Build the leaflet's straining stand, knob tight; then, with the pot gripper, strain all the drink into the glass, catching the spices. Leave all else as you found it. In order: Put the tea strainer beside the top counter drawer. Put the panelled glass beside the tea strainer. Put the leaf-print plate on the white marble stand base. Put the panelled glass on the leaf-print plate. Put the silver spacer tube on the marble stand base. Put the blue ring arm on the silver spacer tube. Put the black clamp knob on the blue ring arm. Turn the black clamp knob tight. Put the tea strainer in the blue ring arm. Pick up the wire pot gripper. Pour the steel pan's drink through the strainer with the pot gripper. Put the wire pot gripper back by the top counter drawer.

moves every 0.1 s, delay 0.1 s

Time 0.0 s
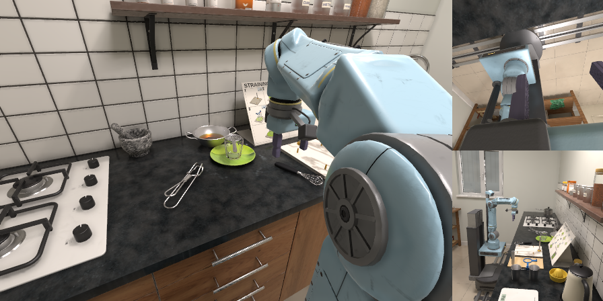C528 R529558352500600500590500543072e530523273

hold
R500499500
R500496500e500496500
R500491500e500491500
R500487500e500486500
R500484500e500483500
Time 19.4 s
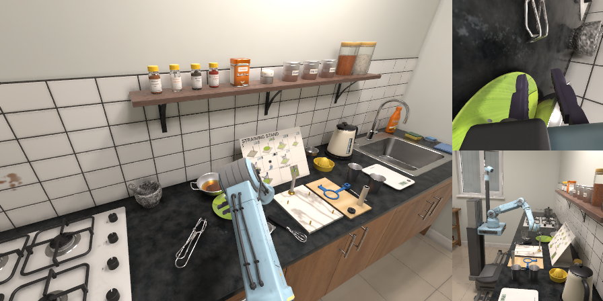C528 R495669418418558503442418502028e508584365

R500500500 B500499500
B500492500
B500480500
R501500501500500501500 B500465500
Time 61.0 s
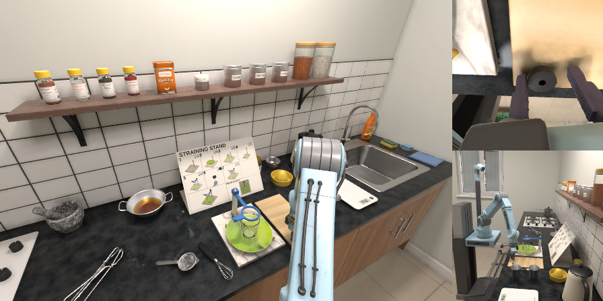C528 R567677389500600499575500566047e550559348

hold
R500500500500500500460
R500500500500500500460
R500500500500500500460
R500500500500500500467
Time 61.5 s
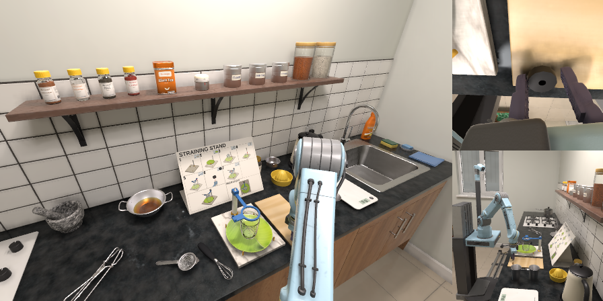C528 R567677389500600499575500566033e550559348

hold
hold
hold
hold
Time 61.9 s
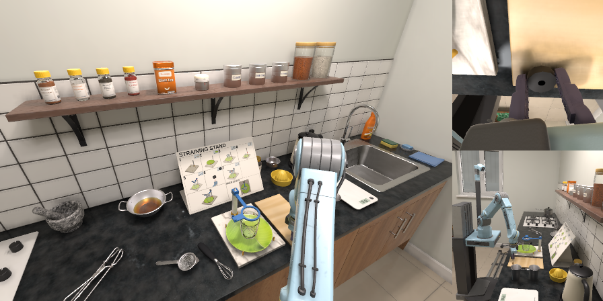C528 R568677389500600499575500566032e550559348

R499487500500499500500e493492495
R495473502500497500500
R482464510501487500500
R469462519500476500500
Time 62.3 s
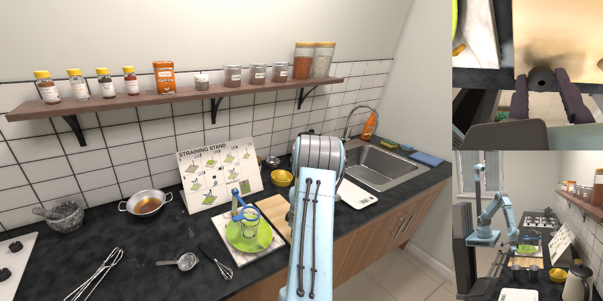C528 R567672389500600499574500567032e548555345

R460462523500470500500
R457462524500468500500
R456461525500467500500
R456462526500467500500
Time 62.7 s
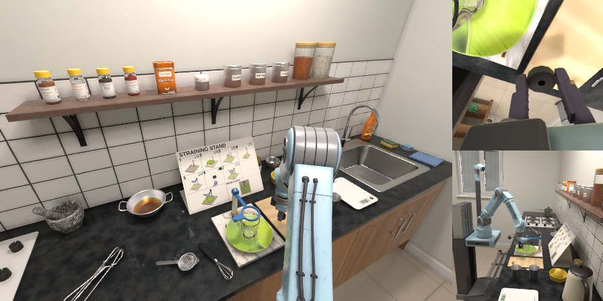C528 R551655398500600500540500592032e540549340

R456462526500467500500
R456463525500467501500
R456467525500467501500
R456473526501466500500
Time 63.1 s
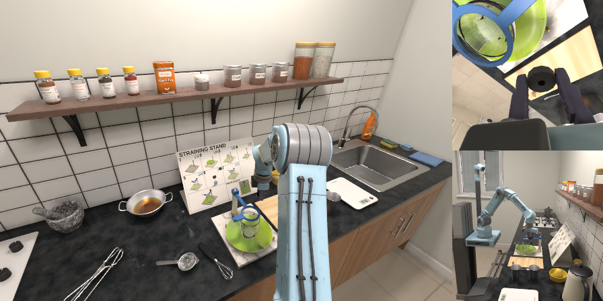C528 R532639409500600500492500600032e535547339

R457485525501468500500
R461495522500471500500
R477509514500483500500
R492518505500494500500
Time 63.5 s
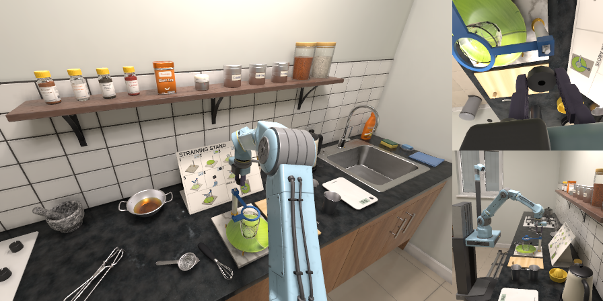C528 R514631420500600500446500584032e529552345

R500514500
hold
R500500500
hold
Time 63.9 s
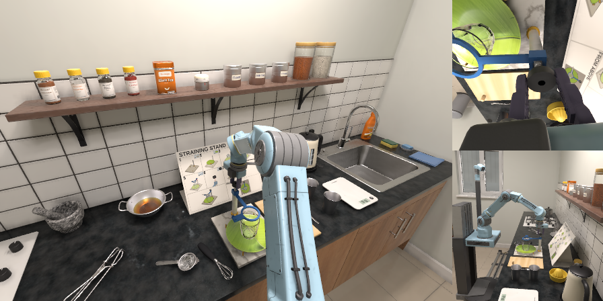C528 R512636421500600500442500581032e529555348

hold
R499503499
R498505498
R499506499
R500506500
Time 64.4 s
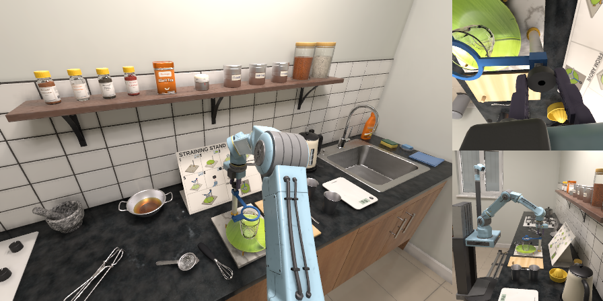C528 R511638421500600500442500582032e529555348

R500506500
R500506500
hold
hold
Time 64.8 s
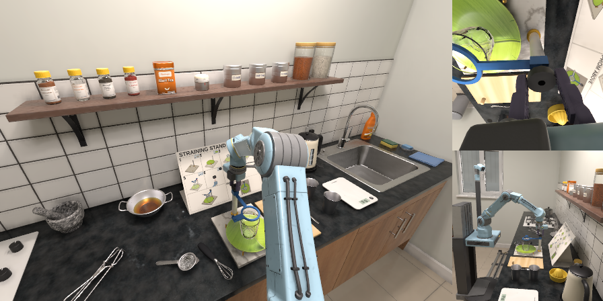C528 R511640421500600500442500582032e529556348

R498501500501515501500
R496500499501531501500
R494500499500543501500
R493500500500550500500
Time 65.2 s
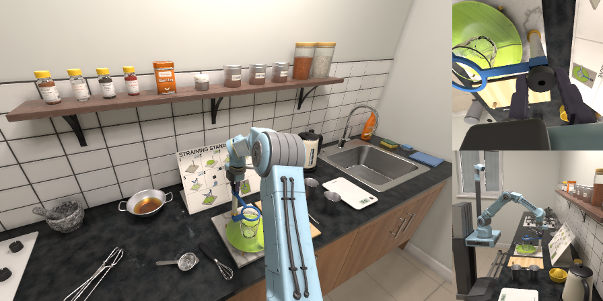C528 R510640420500600500462500592032e527555348

R492500501500554500500
R492500502500555501500
R492500504500556501500
R493500505500556500500
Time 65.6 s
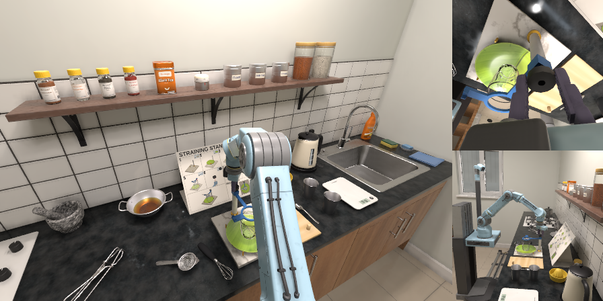C528 R508640421500600501528500596032e519555347

R494500506499556501500
R495500507499556501500
R497500507500556501500
R498500507500556501500
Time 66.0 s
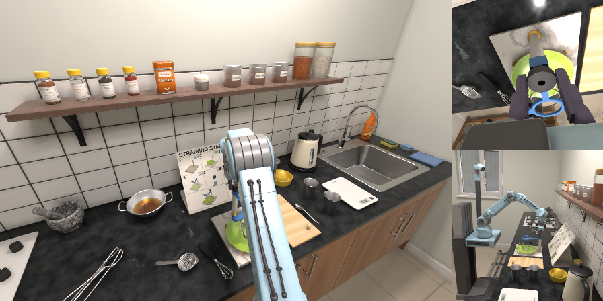C528 R505640424500600501595500532032e510558348

R500500507500557501500
R501500507500556502500
R502500506500556502500e483511504
R503500505500557502500
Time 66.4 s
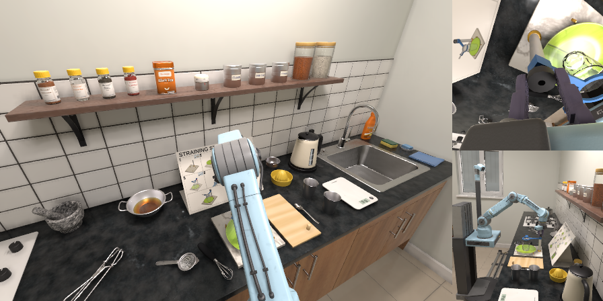C528 R506640427501600501587500451032e503561349

R504501504500556502500
R505501503500556502500
R505501502500557501500
R505501500500557501500
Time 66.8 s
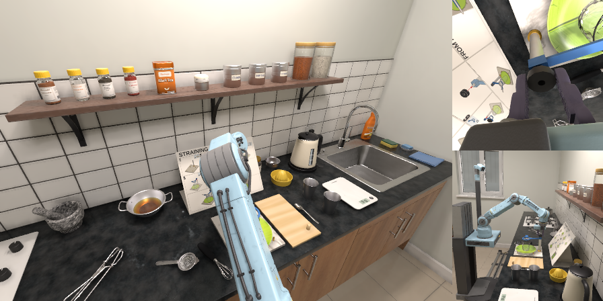C528 R509640428500600500522500402032e497566351

R505501499501557501500
R504501497500557501500
R504501496500557501500
R503501495501556501500
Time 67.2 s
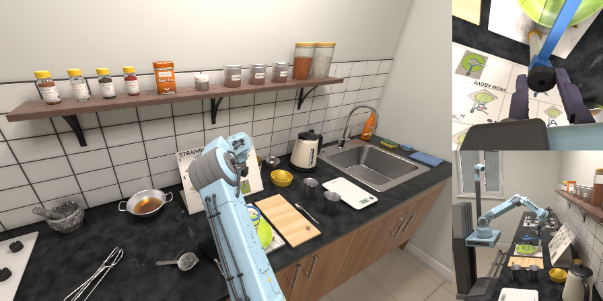C528 R512640427500600500441500419032e491569351

R501501494501557501500
R500501494500556501500e478515498
R498501493500557501500
R497501494500555501500
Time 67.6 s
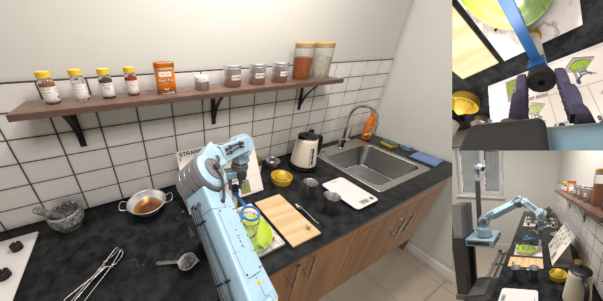C528 R513640424500600500401500489032e482574350

R498501496500535501500
hold
R499501501501502501500
hold
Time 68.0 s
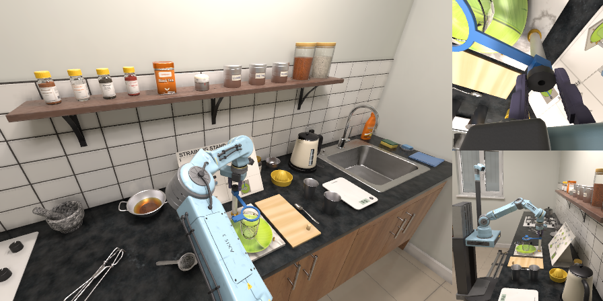C528 R513640422500600500409500541032e477579349

hold
R500501501500500501514
hold
hold
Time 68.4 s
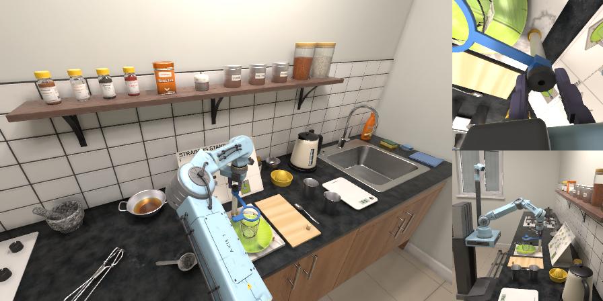C528 R513640422500600500409500542033e477579350

hold
hold
R500501501
R502500501500497500500
R503500503500486500500
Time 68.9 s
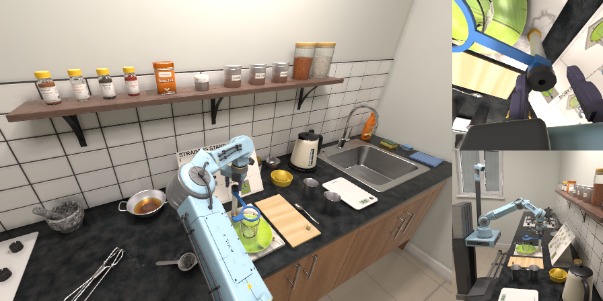C528 R513640422500600500409500542046e477579350

R504500504500472500500
R503500507500458500500
R501501509500449500500
R499500510501446500500
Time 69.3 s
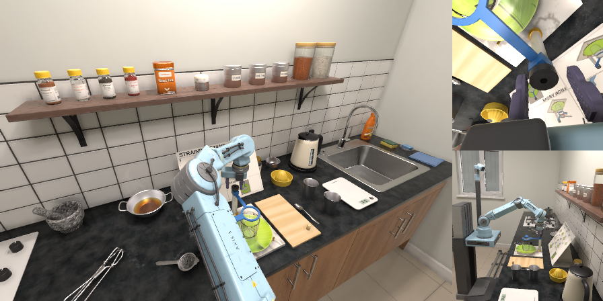C528 R514640424500600500400500505046e482576350

R497499509501445500500
R494499508500444500500
R492500507500445499500
R491500505500445499500
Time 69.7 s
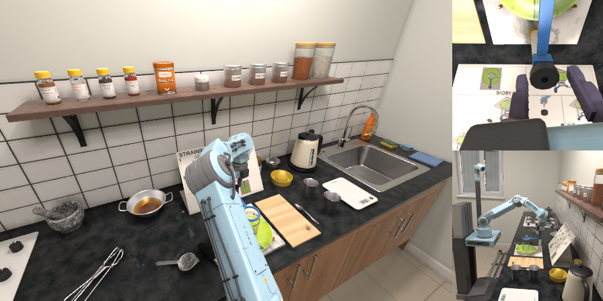C528 R513640428499600501429500430046e491571352

R490499503500445500500
R491500501500445500500
R490500500500445500500
R490500497500445499500
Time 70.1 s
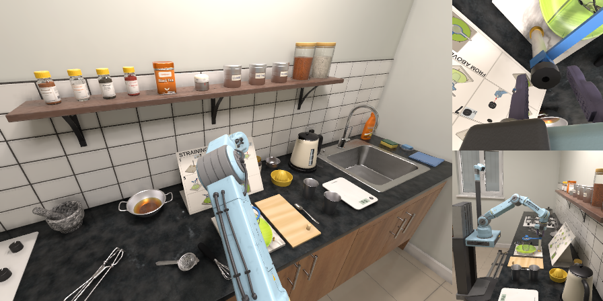C528 R509640430499600501503501400046e497567352

R491500496501446499500
R492500493500445500500
R494500492500444500500e510491495
R496500491500445499500
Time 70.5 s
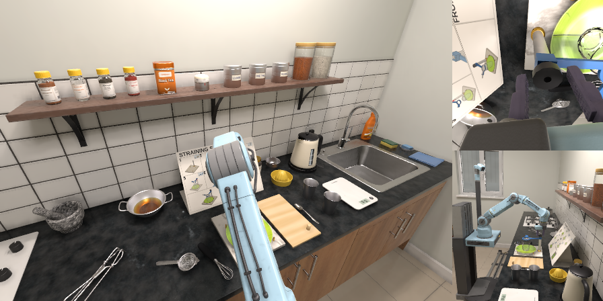C528 R505640428499600501576501435046e502563351

R497500490500445499500
R500499490501446500500
R502500490500445500500
R504500490500445499500
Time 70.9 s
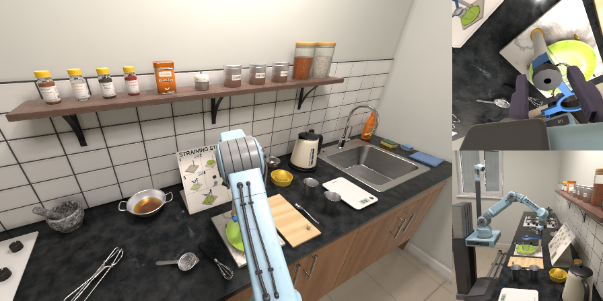C528 R504640424499600501599500512046e508558348

R505500492501445499500
R507500493501445500500
R509500494500446500500
R510500496500445499500
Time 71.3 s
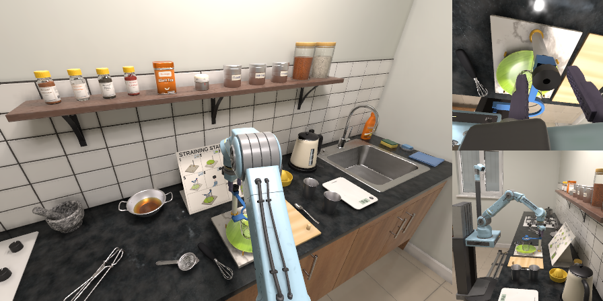C528 R506640420500600501558499581046e516555347

R510500498500447499500
R506500502500465500500
R502500505
R499500504500498500500
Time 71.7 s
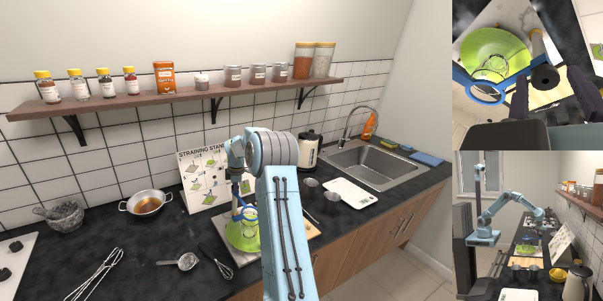C528 R510640420500600501492499600046e524554347

hold
hold
R500500501500501500460
R500500501501501500460
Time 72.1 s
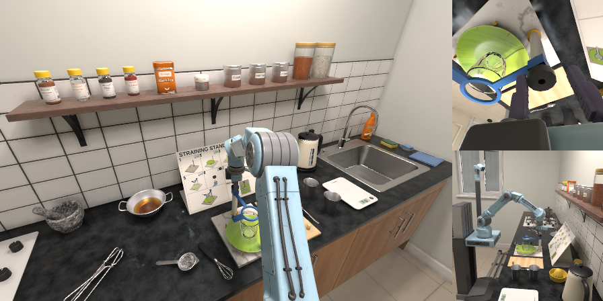C528 R510640420500600500490500599046e524555348

R500500501501500500460
R500500501500500500467
hold
hold
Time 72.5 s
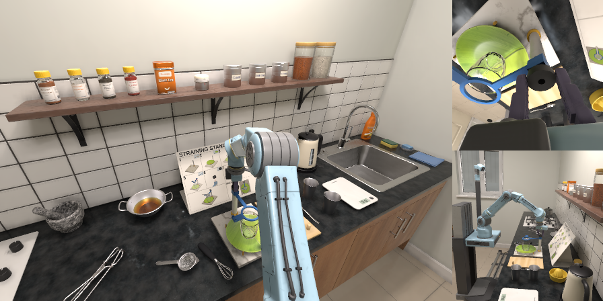C528 R510640420500600500490500599032e524555348

hold
hold
R497500501500515501500
R495500501500532501500
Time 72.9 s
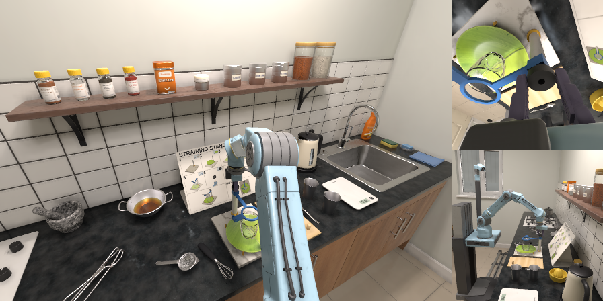C528 R509640420500600501492499600032e524555348

R494500502500544500500
R493500503500551501500
R493500504500556501500
R494500505499556501500
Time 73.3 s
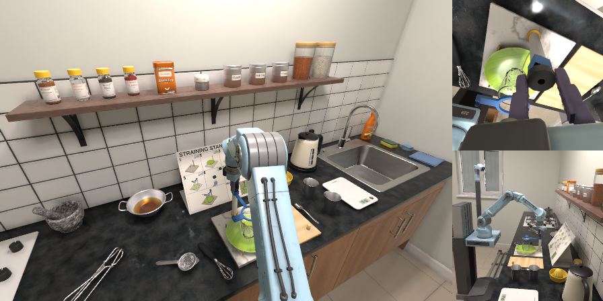C528 R507640421500600501557499582032e518555347

R495500506499555501500
R496500507499555501500
R498500507500555501500
R499500507500554501500
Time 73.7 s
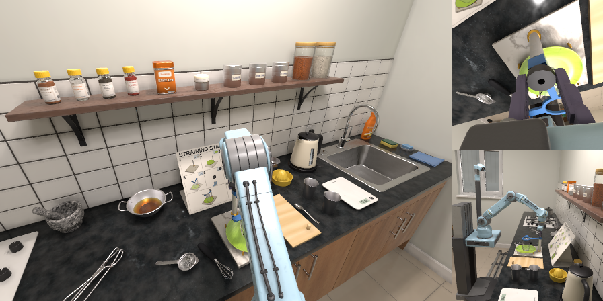C528 R505640424500600501599499513032e509558348

R500500507500555501500
R501500506500555502500
R503500506500555502500
R503500505500555502500
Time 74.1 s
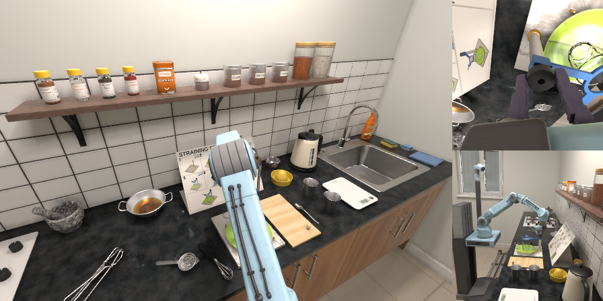C528 R506640427501600500577500436032e503562349

R504501504500556501500e484510502
R505501502501556501500e483509501
R505501501501555501500e485509501
R505501500501555501500e486509500
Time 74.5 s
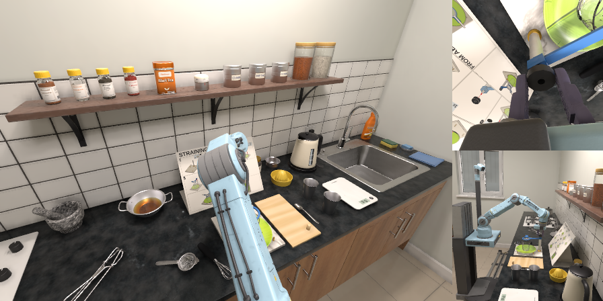C528 R509640428501600500505500400032e496566351

R505501498501556501500e485509500
R504501497501555501500e484508499
R503501496501555501500e483509498
R502501495501555501500e482510498
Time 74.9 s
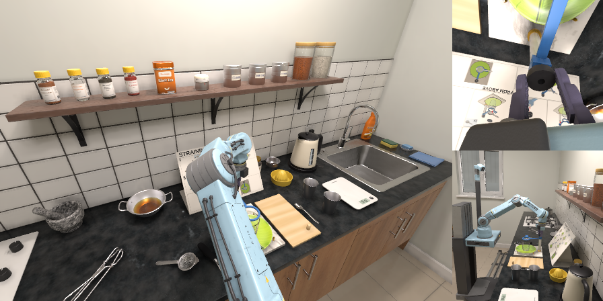C528 R512640427500600500430500428032e490570351

R501501494501556501500e480512498
R500501494501556501500
R498501494500556501500
R497501494500551501500
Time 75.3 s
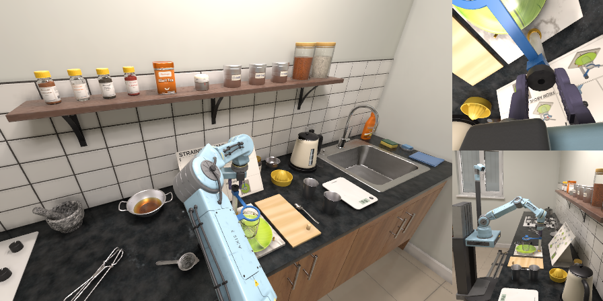C528 R513640424500600500400500503032e482575350

R497501497501533501500
hold
hold
hold
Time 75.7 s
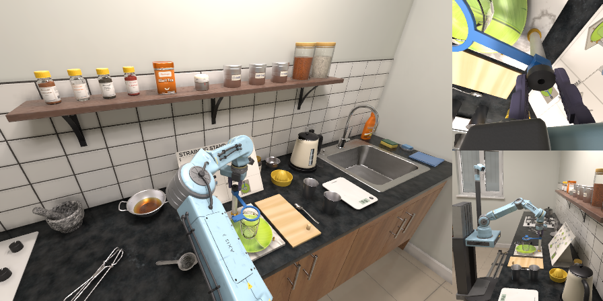C528 R513640423500600500409500542032e477579350

R499501501501500501514
hold
hold
hold
hold
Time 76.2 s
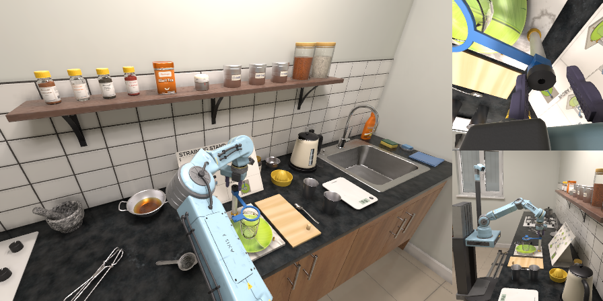C528 R513640423500600501409500542046e477579350

hold
R499501501
R501501500
R503501501500491500500
R504501503500477500500
R504500506500463500500
